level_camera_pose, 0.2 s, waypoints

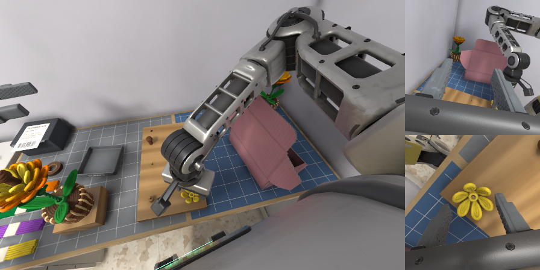R -31 433 142, 0 100 0, -94 0 34, 62. L -318 171 214, 92 2 39, 39 0 -92, 56. Base. Head -22 52. Camera 1300, 0 78 62, 100 0 0
R492608285500600500406500534062 L421543304592502539539500408056 B500500500 E500500

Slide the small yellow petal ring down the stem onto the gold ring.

R492610285500600500406500533061 L420543304
